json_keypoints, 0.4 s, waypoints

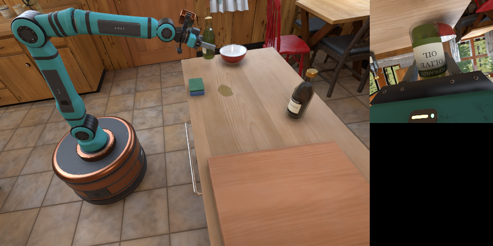R 639 568 1055, 65 63 -42, -70 72 0, 59. Camera 1148 -213 1480, -49 50 -72, 78 62 -10
{"arm": {"points": [560.9, 492.0, 1106.1, 666.1, 539.7, 1055.1, 611.2, 596.0, 1055.1]}}

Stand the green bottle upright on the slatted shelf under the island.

{"arm": {"points": [540.2, 452.7, 1113.2, 643.1, 502.4, 1062.9, 595.9, 552.4, 1063.0]}}
